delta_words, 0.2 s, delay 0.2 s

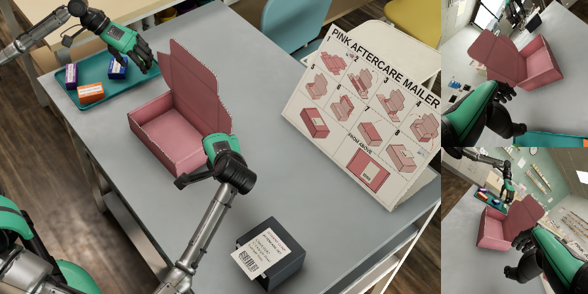R -20 912 692, -5 96 29, -23 -29 93, 45, tips 15 17 124, 21 77 125, 4 76 125, -12 77 121, -27 79 109. L -255 955 1077, 22 97 12, -87 14 47, 64, tips 15 -8 125, 21 -89 126, 4 -86 126, -13 -86 122, -28 -88 109. Base. Camera 1895, 0 78 63, 100 0 0

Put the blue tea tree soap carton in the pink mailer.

R right 7 up 7 near 13 tipaway 5 cw 5 tipleft 2 open 1t500500500i500500500m500500500r500500500l500500500 L left 63 down 10 away 92 tipnear 9 ccw 26 tipleft 9 open 11t500506500i500496500m500494499r500494500l500495499 B500500500
